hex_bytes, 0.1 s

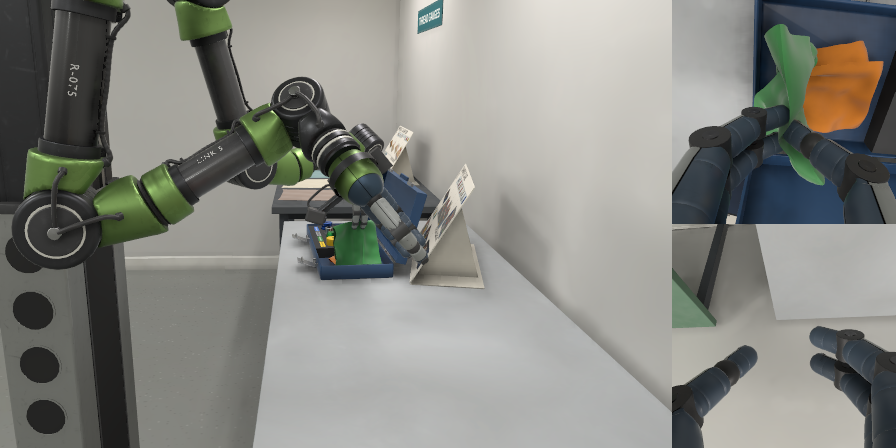R 103 217 751, 64 77 -1, -5 6 100, 39, tips 0 -29 146, 12 27 147, -12 27 147. L 63 385 1562, 0 100 0, -13 0 99, 0, tips 0 7 145, 12 -4 147, -12 -4 146. Base. Camera 1351, 0 24 97, 100 -1 0

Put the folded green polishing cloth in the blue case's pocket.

800800800800800800AF98008008008008008008008008007FF83E84C7F58017F1FFF800800800800800800800800800800800800
